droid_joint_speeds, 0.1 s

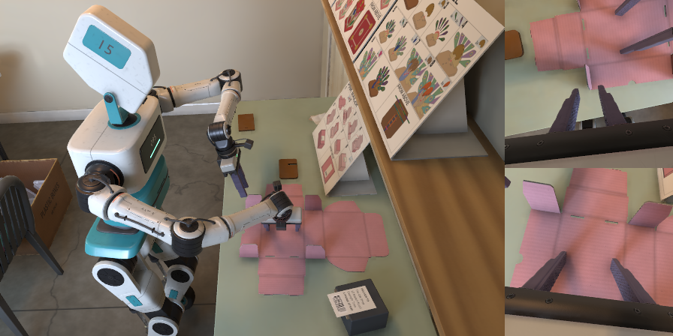R joints 81 22 -93 67 -71 63 -56, 552 -17 19, -3 48 -88, 100 7 0, 90. L joints 94 30 -93 120 -101 88 95, 406 81 97, 24 2 -97, 7 -100 0, 38. Torso joints 368. Base. Camera 671 -1124 1171, -15 77 -62, 99 14 -6

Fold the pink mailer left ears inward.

[0.00, 0.00, 0.00, 0.00, 0.00, 0.00, 0.00, 0.30, -0.01, -0.01, 0.00, 0.00, -0.01, 0.00, 0.01, 0.70, 0.000, 0.000, 0.000, 0.00]
